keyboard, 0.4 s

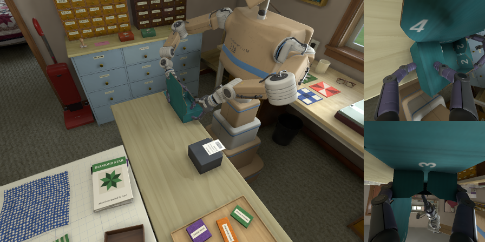R -12 745 967, 36 53 -77, 90 2 43, 126, tips 0 -71 147, 0 73 147. L 62 719 802, -58 76 30, -14 -46 88, 36, tips 0 28 147, 0 -25 147. Base. Camera 781, 0 70 71, 100 0 0

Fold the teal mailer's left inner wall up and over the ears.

R> f1 x13 thumb 0 1 1 index 0 -2 1 L> f24 w11 k15 q9 l7 thumb 0 -1 0
